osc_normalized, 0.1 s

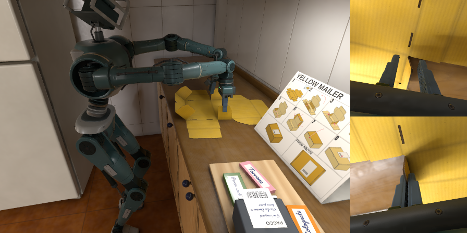R 607 -101 56, 2 -13 -99, 1 99 -13, 2. L 576 121 65, -16 0 -99, -1 100 0, 34. Base. Camera 368 -1049 552, 0 87 -49, 100 -1 -2

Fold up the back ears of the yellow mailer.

[-0.019, 0.005, 0.007, -0.015, -0.080, -0.002, 1.00, 0.000, 0.000, 0.000, 0.000, 0.000, 0.000, 0.38, 0.000, 0.000, 0.000]
